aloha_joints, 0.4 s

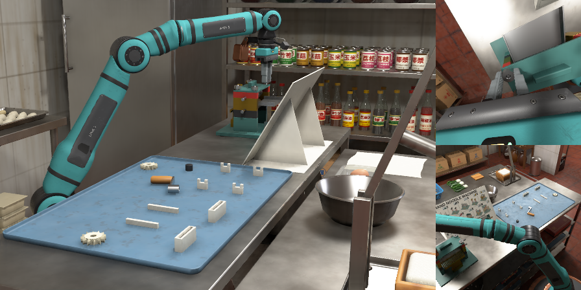R joints -51 25 58 0 97 -126, 588 646 192, 0 0 -100, -5 -100 0, 24. Base. Camera 1422 -1436 495, -43 87 -25, 89 45 0
[-0.888, 0.434, 1.019, -0.003, 1.685, -2.202, 0.22, 0.000, 0.000, 0.000]

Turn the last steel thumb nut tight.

[-0.888, 0.435, 1.022, -0.002, 1.684, -1.159, 0.00, 0.000, 0.000, 0.000]
